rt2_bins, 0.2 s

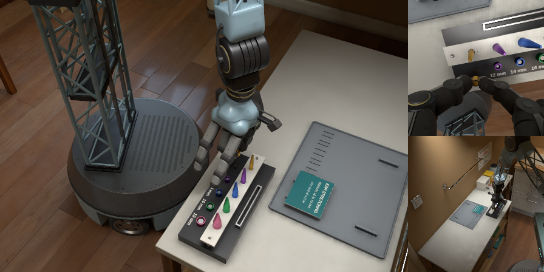R 419 -477 107, 2 -2 -100, -61 -80 0, 8, tips 0 -17 175, 30 114 166, 0 14 177, -30 106 170. Base. Camera 406 -1126 881, -7 66 -75, 100 10 0

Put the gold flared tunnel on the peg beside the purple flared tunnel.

0 126 128 112 129 129 128 255 128 128 128 128 128 128 128 128 128 128 128 128 128 128 128
